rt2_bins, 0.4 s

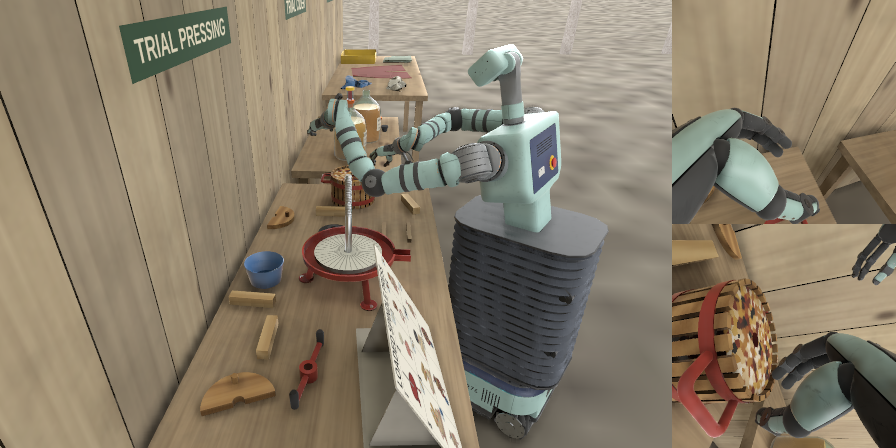R 572 49 166, 45 -34 -82, 81 54 22, 30, tips 13 18 104, 20 61 105, 5 61 105. L 733 205 307, 34 -72 -61, -82 -55 19, 52, tips 13 -7 104, 20 -71 105, 5 -72 105. Base. Camera -397 1416 816, 58 -65 -48, -75 -66 -2

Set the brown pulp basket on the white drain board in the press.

0 118 124 119 95 102 123 159 128 128 128 128 128 128 128 128 128 150 129 58 115 132 131 90 128 128 128 128 128 128 128 128 128 128 128 128
